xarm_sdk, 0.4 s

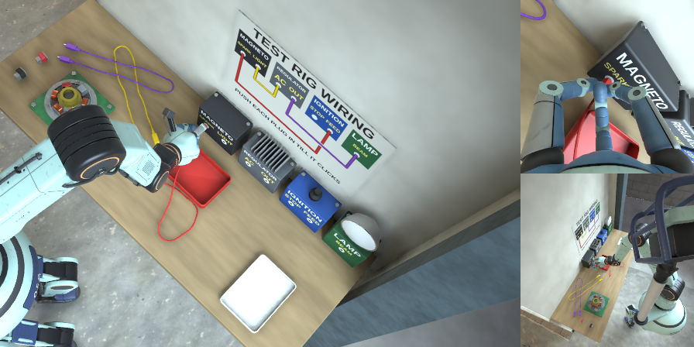R 461 365 57, 50 67 -56, 85 -49 18, 12, tips 0 -23 141, -1 -4 139, 7 -15 129. Base. Camera 361 -276 1476, 16 34 -92, 99 -4 16
arm.set_servo_cartesian([461.2, 364.8, 56.6, 162.3, -54.3, 74.7])
arm.set_gripper_position(74)
arm.move_thumb(0.0, -22.5, 141.1)
arm.move_index(-1.3, -3.7, 138.7)
arm.move_middle(6.8, -14.8, 128.9)
base.move(0.0, 0.0, 0.0)

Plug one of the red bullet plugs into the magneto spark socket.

arm.set_servo_cartesian([460.8, 364.8, 56.2, 162.3, -54.3, 74.7])
arm.set_gripper_position(113)
arm.move_thumb(0.0, -22.2, 141.9)
arm.move_index(-13.6, -11.2, 131.1)
arm.move_middle(8.2, -9.3, 135.3)
base.move(0.0, 0.1, 0.0)
